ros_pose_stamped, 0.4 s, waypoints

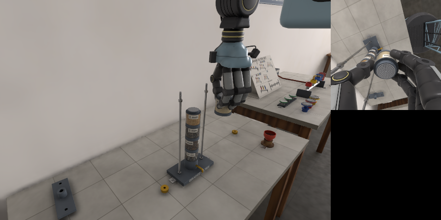R 495 -105 345, 1 0 -100, -97 25 -1, 50, tips 0 -37 175, 30 17 177, 0 36 178, -30 21 178. Base. Camera 107 344 568, 79 -46 -42, -51 -86 -2
pose: {position: {x: 0.4951, y: -0.1053, z: 0.3449}, orientation: {x: -0.614, y: 0.790, z: -0.003, w: 0.002}}
gripper: {position: 0.0500}
thumb: {thumb_x: 0.0000, thumb_y: -0.0371, thumb_z: 0.1754}
index: {index_x: 0.0303, index_y: 0.0170, index_z: 0.1771}
middle: {middle_x: 0.0000, middle_y: 0.0362, middle_z: 0.1782}
ring: {ring_x: -0.0303, ring_y: 0.0211, ring_z: 0.1776}
base: {forward: 0.0000, left: 0.0000, turn_left: 0.000}

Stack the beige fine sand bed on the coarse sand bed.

pose: {position: {x: 0.5740, y: -0.0629, z: 0.3667}, orientation: {x: -0.613, y: 0.790, z: 0.006, w: -0.003}}
gripper: {position: 0.0355}
thumb: {thumb_x: 0.0000, thumb_y: -0.0185, thumb_z: 0.1702}
index: {index_x: 0.0303, index_y: 0.0087, index_z: 0.1738}
middle: {middle_x: 0.0000, middle_y: 0.0234, middle_z: 0.1753}
ring: {ring_x: -0.0303, ring_y: 0.0114, ring_z: 0.1745}
base: {forward: -0.0005, left: 0.0000, turn_left: 0.000}
